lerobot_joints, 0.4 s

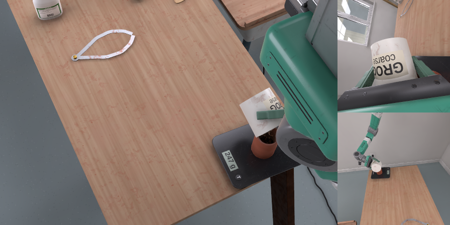R joints 143 39 -122 91 108 -82 -47, 233 -127 169, 47 83 -29, 32 -47 -82, 91. Torso joints 258. Camera -204 362 1352, 41 -20 -89, -44 -90 0
{"j1.pos": 143.4, "j2.pos": 38.7, "j3.pos": -121.5, "j4.pos": 91.3, "j5.pos": 108.5, "j6.pos": -82.2, "j7.pos": -47.3, "grip.pos": 83, "t1.pos": 257.5}

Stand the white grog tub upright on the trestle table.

{"j1.pos": 138.0, "j2.pos": 40.3, "j3.pos": -120.1, "j4.pos": 93.4, "j5.pos": 104.8, "j6.pos": -79.7, "j7.pos": -35.1, "grip.pos": 78, "t1.pos": 257.6}
